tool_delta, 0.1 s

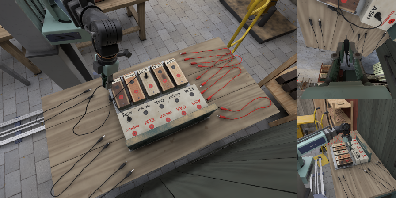R -176 541 310, -23 95 -22, 69 0 -72, 12. Base. Camera 1606, -1 91 41, 100 1 0

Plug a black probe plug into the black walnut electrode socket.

R523521469503474505488 B500500500
